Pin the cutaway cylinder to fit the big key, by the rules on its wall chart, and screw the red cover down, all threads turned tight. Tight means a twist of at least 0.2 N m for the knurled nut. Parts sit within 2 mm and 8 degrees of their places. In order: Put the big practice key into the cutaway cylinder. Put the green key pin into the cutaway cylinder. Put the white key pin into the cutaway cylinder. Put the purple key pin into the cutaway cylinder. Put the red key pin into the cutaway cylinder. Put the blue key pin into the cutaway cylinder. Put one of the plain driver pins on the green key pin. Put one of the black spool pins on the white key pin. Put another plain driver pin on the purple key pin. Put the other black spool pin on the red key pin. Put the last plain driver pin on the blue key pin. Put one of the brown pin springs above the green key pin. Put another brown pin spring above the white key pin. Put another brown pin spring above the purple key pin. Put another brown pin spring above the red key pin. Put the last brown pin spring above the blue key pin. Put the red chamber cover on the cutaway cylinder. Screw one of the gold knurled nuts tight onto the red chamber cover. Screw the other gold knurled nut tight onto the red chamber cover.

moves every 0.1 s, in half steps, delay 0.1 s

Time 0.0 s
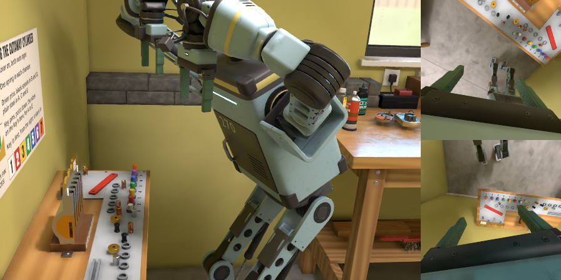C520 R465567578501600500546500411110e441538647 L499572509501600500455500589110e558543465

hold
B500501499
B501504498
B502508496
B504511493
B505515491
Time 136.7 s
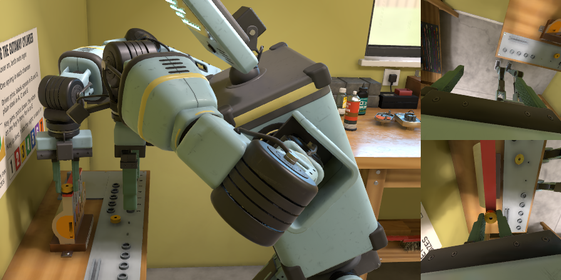C520 R432616478500600498595500531028e459549550 L477589427500600500489500599110e524559372

hold
hold
R503500500502492501500
R503500500502452501500
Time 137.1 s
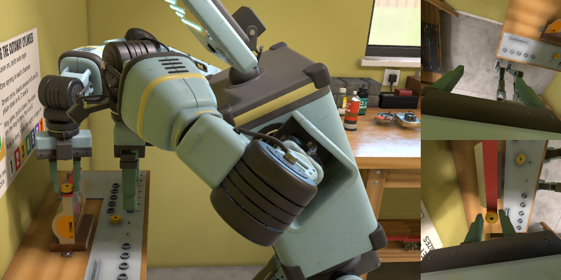C520 R432616478499600498594501533033e459549550 L477589427500600500489500599110e524559372

R500500500502408501500
R500502500502388501500
R500500500502384501500
R500500500502382501500
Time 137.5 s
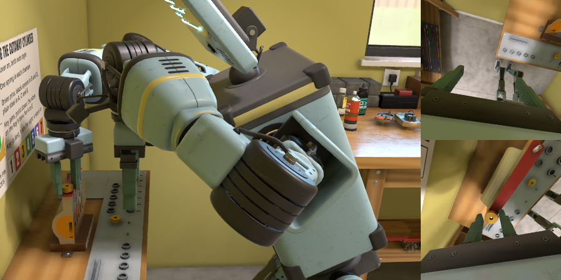C520 R432616478500600498545502590033e457554551 L477589427500600500489500599110e524559372

R500500500502384501500
R500502500502384501500e494514501
R500500500502384501500
R500500500502384501500
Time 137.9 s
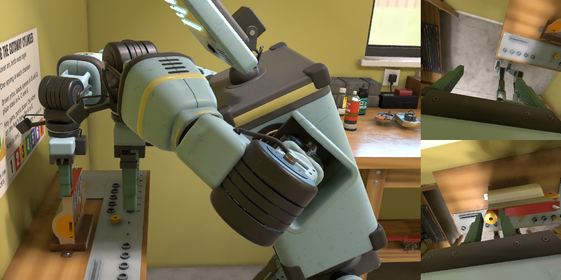C520 R432616478500600499460501592033e455557552 L477589427500600500489500599110e524559372

R500500500500386500500
R500500500500384500500
R500500500502382501500
R500502500502384501500
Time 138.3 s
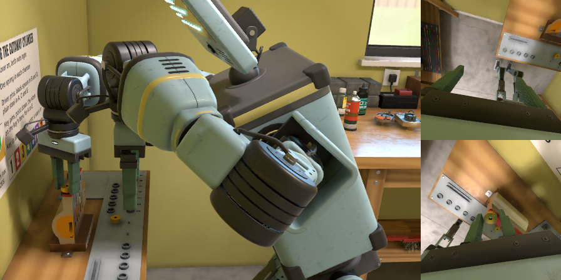C520 R432616478501600499404501529033e454561552 L477589427500600500489500599110e524559372

R501502498502384501500
R500500500500384503500e497508503
R500500500500382500500
R500500500502384501500
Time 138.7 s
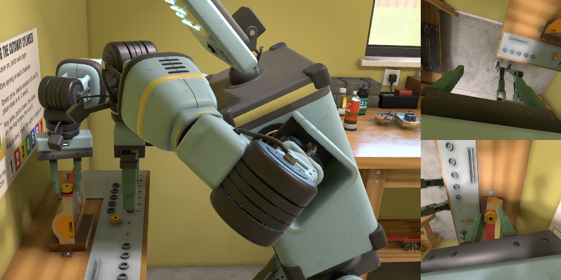C520 R432616478501600499416500445033e453564552 L477589427500600500489500599110e524559372

R500500500502384501500
R500500500502384501500
R500500500500384500500
R500500500502384501500e500502503
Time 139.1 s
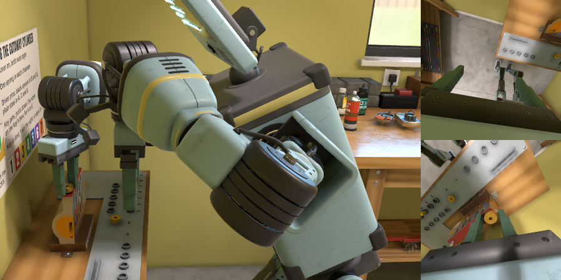C520 R432616478500600499488499401033e453567552 L477589427500600500489500599110e524559372

R500500500502384501500
R500500500502382501500
R500502500502392501500
R500500500500432500500
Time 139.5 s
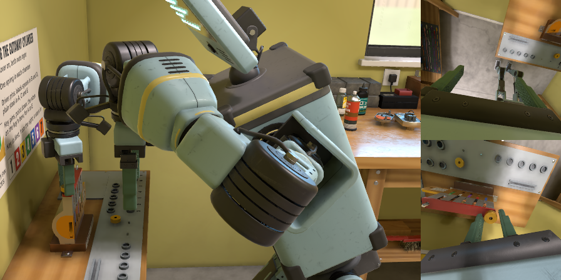C520 R432616478500600499567500426033e453568552 L477589427500600500489500599110e524559372

R500500500500476500500
hold
hold
R500500500500500500467
hold
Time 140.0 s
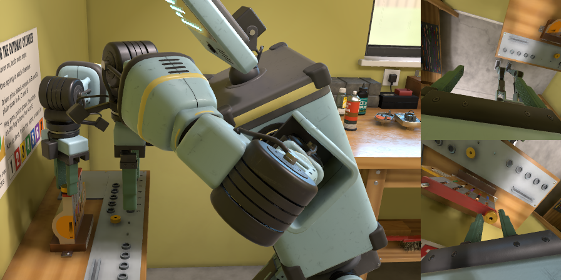C520 R432616478500600499575500433033e452568552 L477589427500600500489500599110e524559372

hold
hold
R500500500500508500500
R500500500500548500500
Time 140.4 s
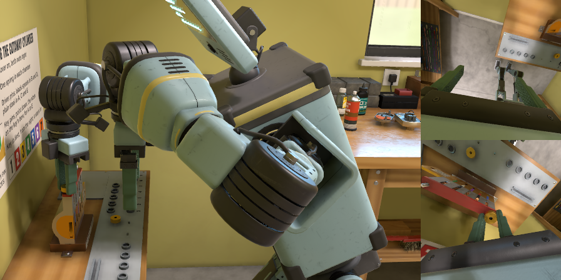C520 R432616478500600499574500433024e452568552 L477589427500600500489500599110e524559372

R500500500498592499500
R500500500498612499500
R500500500498616499500
R500500500498616499500e503484500
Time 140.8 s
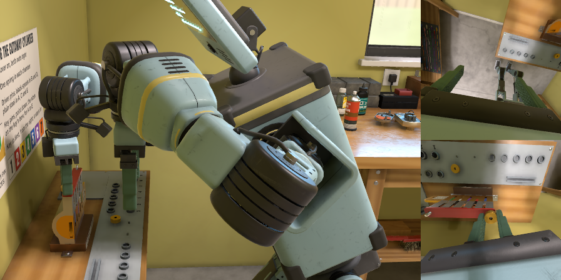C520 R432616478500600500517500401024e453567552 L477589427500600500489500599110e524559372

R500498500498618499500
R500498500497616500500
R500498500497616500500
R500498500497616500500
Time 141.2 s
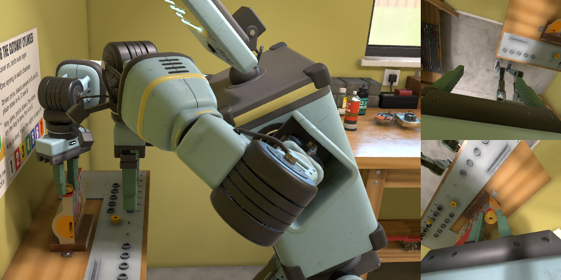C520 R432616478500600500435500424024e454564552 L477589427500600500489500599110e524559372

R500498500497616500500
R500498500497616500500
R498498499497616500500
R498498499497616500500
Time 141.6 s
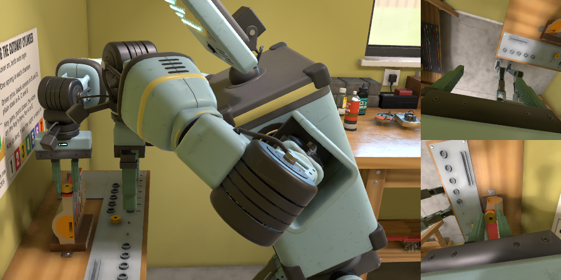C520 R432616478501600500400501501024e454562552 L477589427500600500489500599110e524559372

R498498499498616499500e506482499
R498498499498618499500
R498498499498618499500
R498498499498616499500
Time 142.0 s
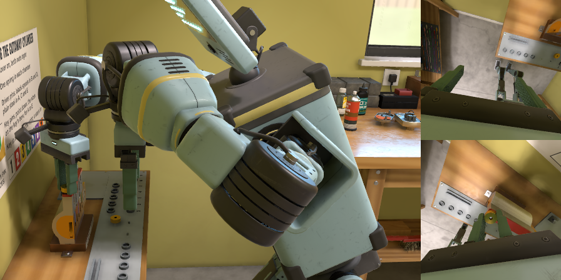C520 R432616478500600499437501577024e455559552 L477589427500600500489500599110e524559372

R498498499498616499500
R498498499498616499500
R498498499497616500500e510476498
R497498500497616500500
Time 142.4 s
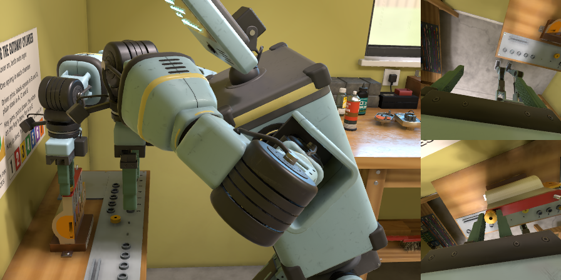C520 R432617478500600499518501598024e457555551 L477589427500600500489500599110e524559372

R497498500497616500500
R497498500497616500500
R497498500497610500500
R497498500497568500500
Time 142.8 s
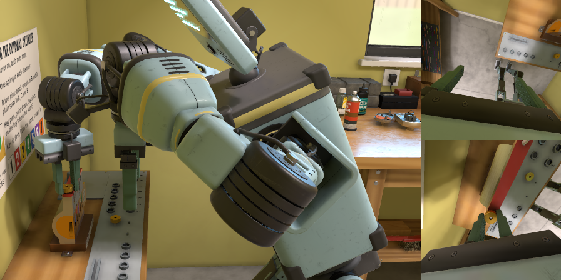C520 R432617478500600499587500550024e459551550 L477589427500600500489500599110e524559372

R497498500499524502500
hold
hold
R497498500499498502510
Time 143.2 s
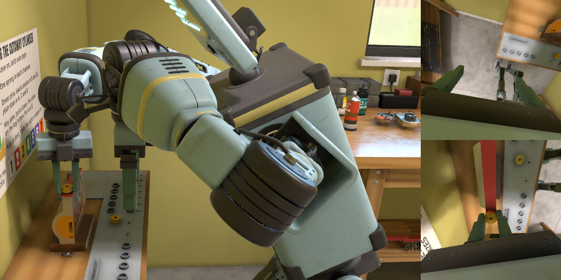C520 R432617478500600499595500531024e459550550 L477589427500600500489500599110e524559372

R497498500499498502509
R500498500
R503500500500500500500
R500500500500492500500
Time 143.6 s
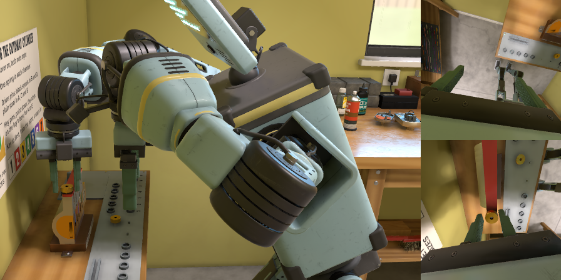C520 R432616478500600499595501531033e459550550 L477589427500600500489500599110e524559372

R500500500502452501500
R500502500502408501500
R500502500502388501500
R500500500502384501500e492516504
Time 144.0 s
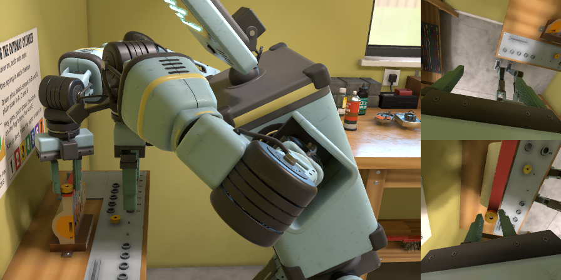C520 R432616478500600499571501570033e457553551 L477589427500600500489500599110e524559372

R500500500502384501500
R500500500502384501500
R499502502502384501500
R500500500502384501500
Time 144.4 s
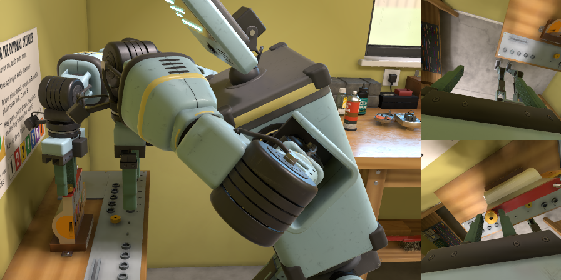C520 R432616478500600499492501600033e456557552 L477589427500600500489500599110e524559372

R500500500502384501500
R501500498500384500500
R500500500502384501500e496512499
R500500500502384501500
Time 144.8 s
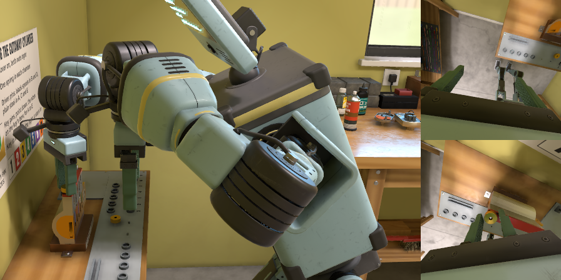C520 R432616478501600499419501558033e454561552 L477589427500600500489500599110e524559372

R502500501502384501500
R500502500502384501500
R500500500502382501500
R500500500502384501500
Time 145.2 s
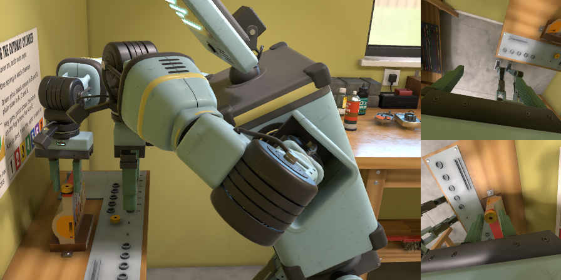C520 R432616478500600499403500474033e453564552 L477589427500600500489500599110e524559372

R500500500500386500500e497506500
R500500500503384500500
R500500500502384501500
R501500498502384501500
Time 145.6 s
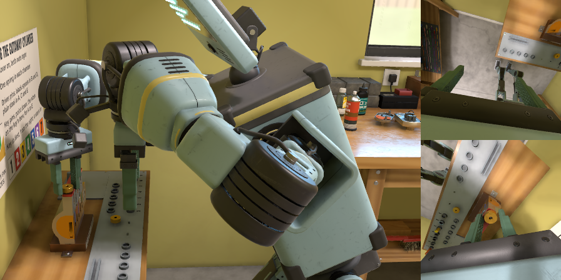C520 R432616478500600500457500410033e453566552 L477589427500600500489500599110e524559372

R500500500502384501500
R500500500502384501500
R500500500500384500500
R500500500500392500500
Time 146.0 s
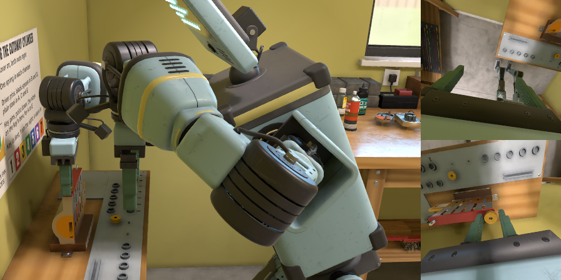C520 R432616478499600499542499409033e452568552 L477589427500600500489500599110e524559372

R500500500502432501500
R500500500
hold
hold
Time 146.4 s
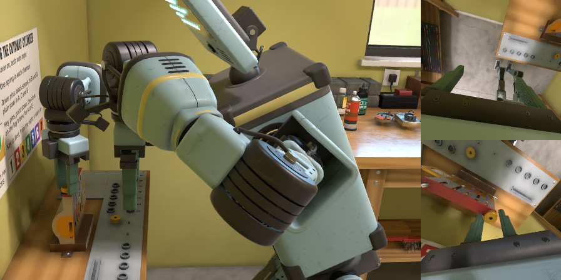C520 R432616478499600499575500434033e452569552 L477589427500600500489500599110e524559372

R500500500500500500467
hold
R500500500
hold
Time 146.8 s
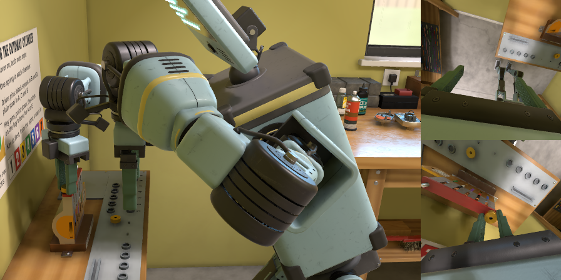C520 R432616478499600499575500433024e452569552 L477589427500600500489500599110e524559372

R500500500500526500500
R500500500498572499500e501488498
R500500500498606499500
R500500500498616499500
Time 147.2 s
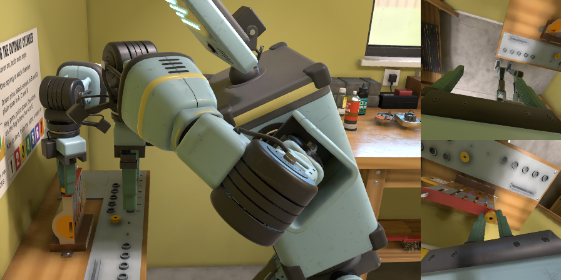C520 R432616478499600499547500412024e453567552 L477589427500600500489500599110e524559372

R500500500497616497500
R500500500496616499500
R500500500496616499500
R500500500496616499500
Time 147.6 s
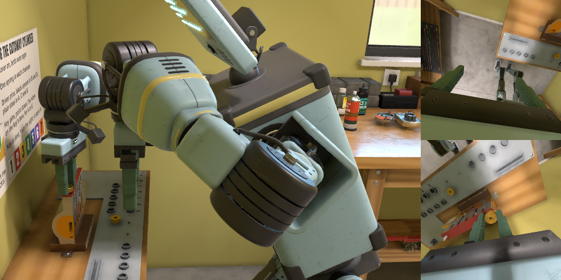C520 R432616478500600500462500407024e453565552 L477589427500600500489500599110e524559372

R500500500497616500500
R498500499497616500500
R498500499497616500500e504482501
R498500499497618500500
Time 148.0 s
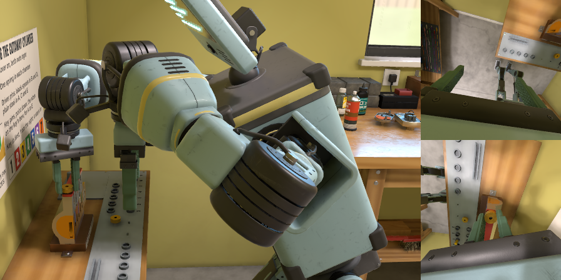C520 R432616478500600500405500469024e454563552 L477589427500600500489500599110e524559372

R498500499497618500500
R498500499497616500500
R498500499497616500500
R498500499497616500500
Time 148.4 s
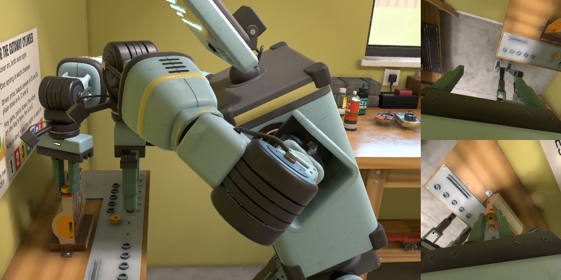C520 R432616478500600499415500553024e454560552 L477589427500600500489500599110e524559372

R498500499498616499500
R498500499498616499500e508480496
R498500499498616499500
R498500499497618500500
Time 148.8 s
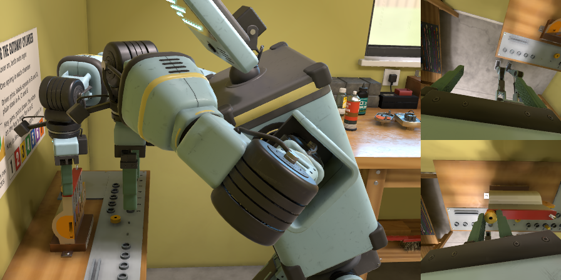C520 R432616478500600500486500599024e456556551 L477589427500600500489500599110e524559372

R498500499496616499500
R497500500496616499500
R497500500497616500500
R497500500497618500500
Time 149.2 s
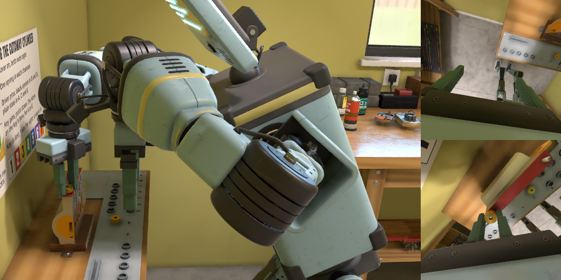C520 R432617478500600500566500575024e458553550 L477589427500600500489500599110e524559372

R497500500497590500500e511478496
R497500500499544502500
hold
hold
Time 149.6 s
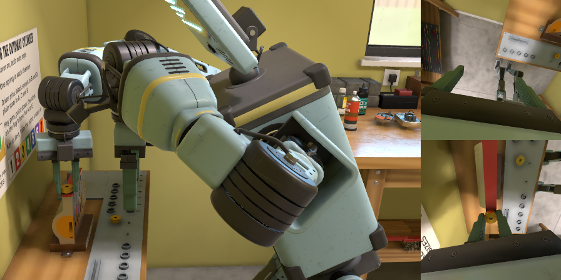C520 R432617478500600499595500531024e459550550 L477589427500600500489500599110e524559372

hold
R497500500499500502510
R497500500499500502509
hold
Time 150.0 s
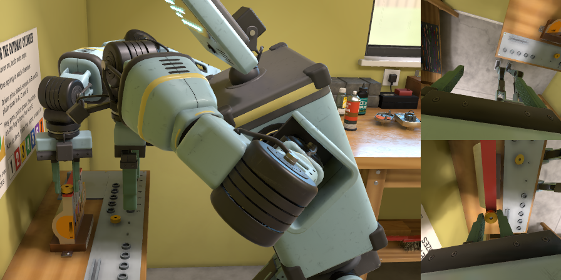C520 R432617478500600499595500531033e459550550 L477589427500600500489500599110e524559372

hold
R501500498500472500500
R501500498502426501500
R500500500502396501500
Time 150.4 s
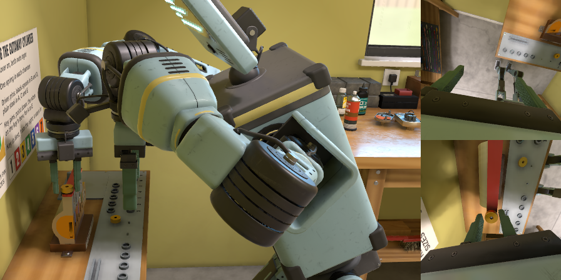C520 R432617478500600499584501554033e458552550 L477589427500600500489500599110e524559372

R500500500502386501500
R502502501502384501500
R500500500502384501500
R500500500502384501500
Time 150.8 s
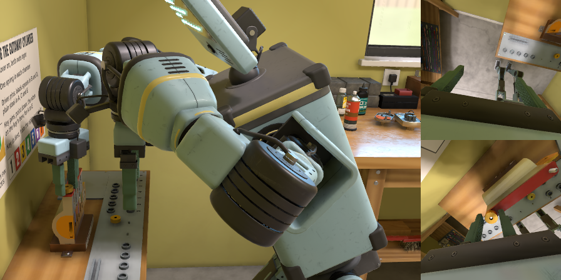C520 R432617478500600499514501599033e456556551 L477589427500600500489500599110e524559372

R500500500502384501500
R500500500502384501500
R500500500502384501500
R500502500502384501500e497508500
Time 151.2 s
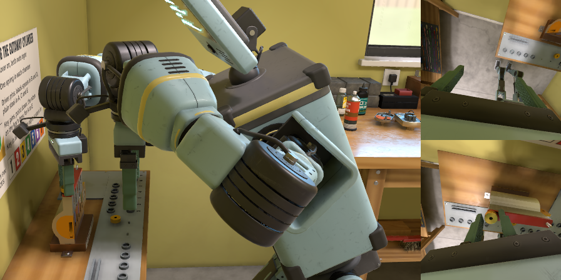C520 R432616478500600499433501574033e454560552 L477589427500600500489500599110e524559372

R500500500502384501500
R500500500502384501500
R500502500502384501500
R500500500502384501500
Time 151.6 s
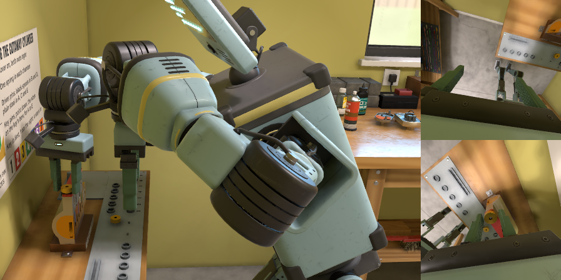C520 R432617478499600499400499496033e454562552 L477589427500600500489500599110e524559372

R500500500502384501500
R500500500502384501500
R500500500502384501500
R500500500503384500500
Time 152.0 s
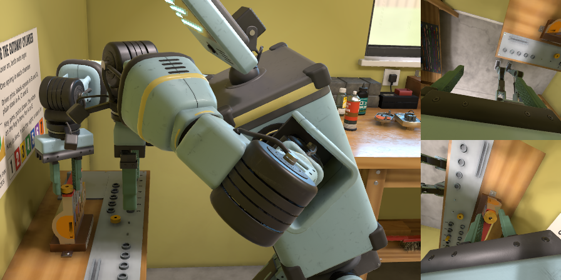C520 R432616478499600499439499421033e453565553 L477589427500600500489500599110e524559372

R500500500503386500500
R500500500502386501500
R502502501502384501500e498502499
R500500500502384501500
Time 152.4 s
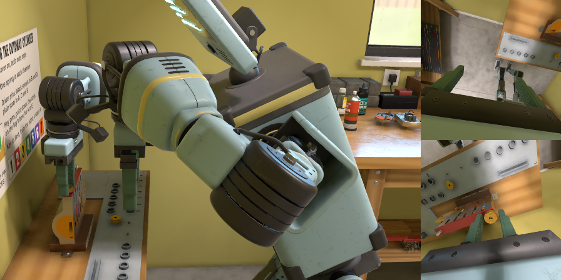C520 R432617478500600499521499402033e453567552 L477589427500600500489500599110e524559372

R500500500502384501500
R500500500502408501500
R500500500500456500500
hold
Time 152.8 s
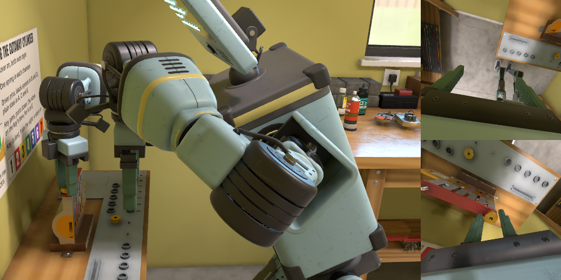C520 R432617478500600499574500433033e452568552 L477589427500600500489500599110e524559372

hold
R500500500500500500467
hold
hold
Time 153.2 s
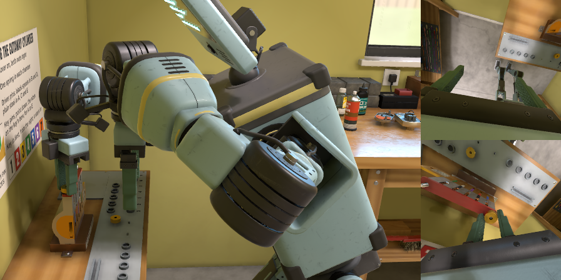C520 R432617478500600499575499434024e452569552 L477589427500600500489500599110e524559372

hold
R500500500500508500500
R500500500500546500500
R500500500500588500500
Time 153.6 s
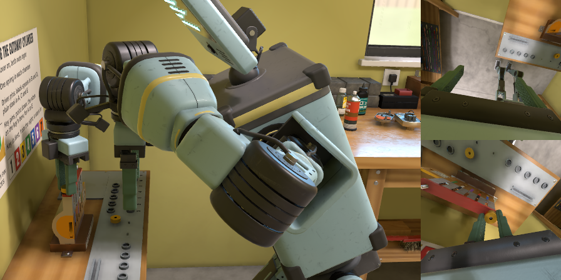C520 R432617478500600499565499424024e452568552 L477589427500600500489500599110e524559372

R500500500498608499500
R500500500498612499500
R500500500497612497500
R500500500497612497500e502486501
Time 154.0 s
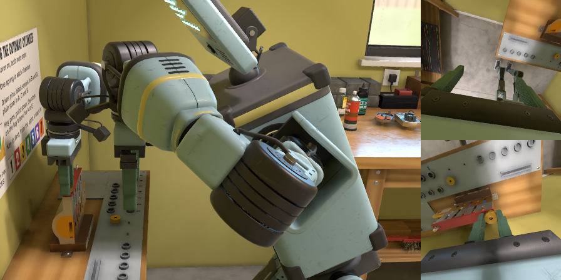C520 R432617478500600500488500401024e453567552 L477589427500600500489500599110e524559372

R500500500497612497500
R500500500498612499500
R500500500497612500500
R500500500497610500500
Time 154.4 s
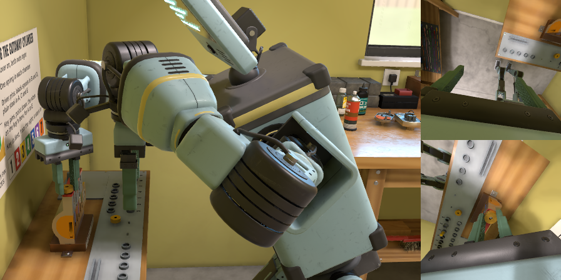C520 R432617478500600500418500443024e453564552 L477589427500600500489500599110e524559372

R498500499497612500500
R498500499497612500500
R498500499497610500500
R498498499497612500500e505482504
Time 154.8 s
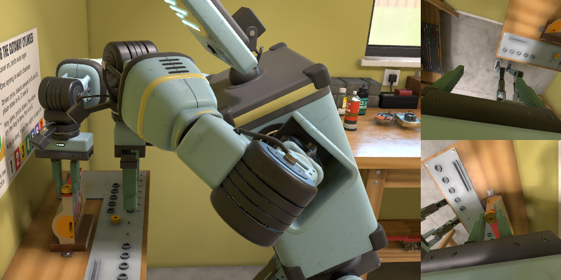C520 R432617478500600499403500523024e454562552 L477589427500600500489500599110e524559372

R498498499497612500500
R498498499498612499500
R498498499498612499500
R498498499496612499500
